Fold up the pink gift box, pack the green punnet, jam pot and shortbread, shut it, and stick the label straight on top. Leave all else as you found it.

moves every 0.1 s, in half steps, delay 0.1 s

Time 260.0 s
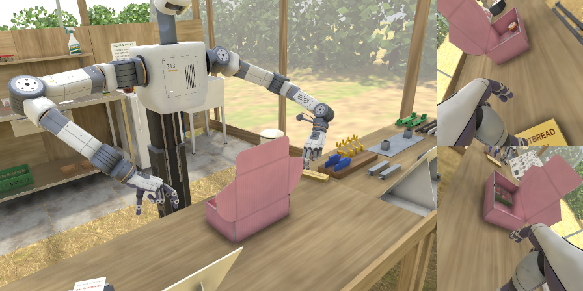C522 R443636459510599493598491519096t515488623i524604625m506606625r490540567l478539560e353544480 L592648554500600500560500580075t515498625i524408626m507408625r490460566l478461560e570577637

hold
hold
hold
hold
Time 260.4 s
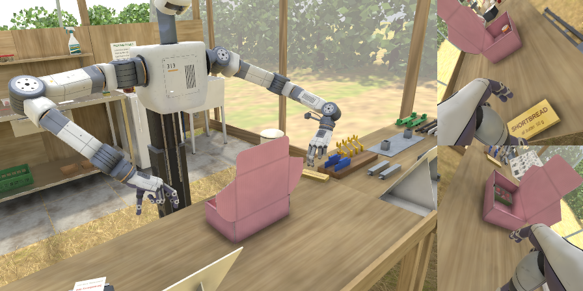C522 R443636459510599493598491519096t515488623i524604625m506606625r490540567l478539560e353544480 L598648558500600499565501576075t515498625i524408626m507408625r490460566l478461560e570577636

L500502500
L500504500
hold
hold
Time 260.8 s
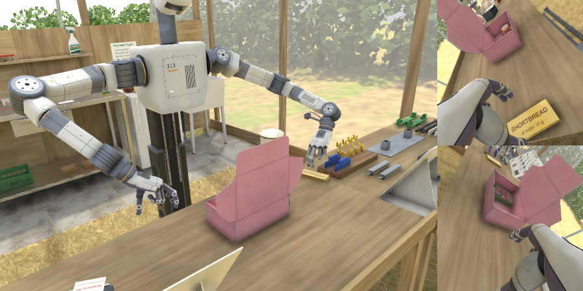C522 R443636459510599493598491519096t515488623i524604625m506606625r490540567l478539560e353544480 L598649558500600500565500576075t515498625i524408626m507408625r490460566l478461560e570577636

hold
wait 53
L502528500
L502558502
L500572502
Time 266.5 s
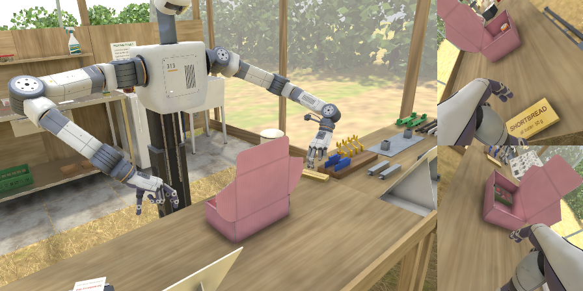C522 R443636459510599493598491519096t515488623i524604625m506606625r490540567l478539560e353544480 L598652558500600500565500576075t515498625i524408626m507408625r490460566l478461560e570578635

L500562500e493524474
L500552500
L500540500
L498524500
